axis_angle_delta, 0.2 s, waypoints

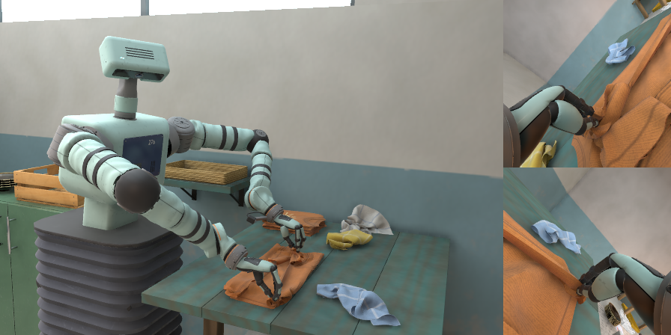R 566 -100 831, 42 0 -91, 91 0 42, 0, tips 13 33 104, 19 42 105, 4 42 105. L 513 227 842, 32 -3 -95, -94 10 -32, 0, tips 14 -32 104, 20 -43 106, 3 -38 103. Base. Camera 944 -1110 1324, -40 90 -16, 91 41 3

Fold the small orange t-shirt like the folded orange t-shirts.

right position: 0.0 0.0 0.0; rotation: 0.30 -0.91 -0.27 0.1; gripper: 2.6; thumb: 0.0 -1.8 0.0; index: -0.1 1.8 0.0; middle: -0.1 1.7 0.0
left position: 0.0 0.0 0.0; rotation: 0.74 0.35 -0.58 0.1; gripper: 2.5; thumb: -0.2 1.7 0.0; index: -0.1 -1.9 0.0; middle: 0.0 -2.1 0.2
base: 0.0 0.0 0.0
